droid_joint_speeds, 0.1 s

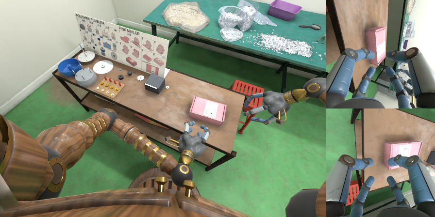R joints 86 80 -105 109 96 -65 -14, 560 -420 173, 9 41 -91, 82 48 30, 60, tips 0 -40 179, 40 0 179, 0 40 179, -40 0 179. L joints 22 43 -128 129 -33 -106 -46, 418 -123 161, 87 -25 -42, 48 59 65, 50, tips 0 35 179, 34 0 179, 0 -35 179, -34 0 179. Torso joints 268. Base. Camera 101 6 857, 52 8 -85, 14 -99 0

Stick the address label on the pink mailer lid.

[0.00, 0.00, 0.00, 0.00, 0.00, 0.00, 0.00, 0.69, 0.000, 0.000, 0.000, 0.000, 0.000, 0.000, 0.000, 0.000, 0.000, 0.000, 0.000, 0.000, 0.00, 0.00, 0.00, 0.00, 0.00, 0.00, 0.00, 0.74, 0.000, 0.000, 0.000, 0.000, 0.000, 0.000, 0.000, 0.000, 0.000, 0.000, 0.000, 0.000, 0.000, 0.000, 0.000, 0.00]
